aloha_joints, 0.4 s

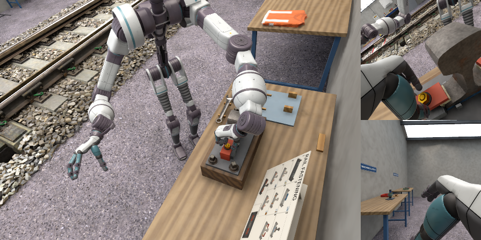R joints 3 35 22 115 -19 -47 90, 613 -670 273, 77 -22 -60, 21 -79 57, 119, tips 21 -14 152, 30 130 154, 6 130 155. L joints 93 6 -85 40 113 -95 -112, 779 -45 191, 0 -1 -100, 82 57 0, 24, tips 21 -26 153, 22 -87 154, 9 -55 86. Torso joints 521. Base. Camera 1362 -418 1112, -67 20 -71, 44 88 -17
[1.629, 0.101, -1.490, 0.701, 1.981, -1.663, -1.948, 0.21, 0.021, -0.026, 0.153, 0.022, -0.087, 0.154, 0.009, -0.055, 0.086, 0.046, 0.617, 0.390, 2.003, -0.330, -0.812, 1.567, 1.00, 0.021, -0.014, 0.152, 0.030, 0.130, 0.154, 0.006, 0.130, 0.155, 0.521, 0.000, 0.000, 0.000]

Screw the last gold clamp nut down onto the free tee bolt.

[1.629, 0.101, -1.489, 0.703, 1.979, -1.665, -1.945, 0.19, 0.021, -0.028, 0.153, 0.022, -0.088, 0.154, 0.009, -0.055, 0.093, 0.046, 0.618, 0.391, 2.004, -0.330, -0.813, 1.567, 1.00, 0.021, -0.014, 0.152, 0.030, 0.130, 0.154, 0.006, 0.130, 0.155, 0.521, 0.000, 0.000, 0.001]
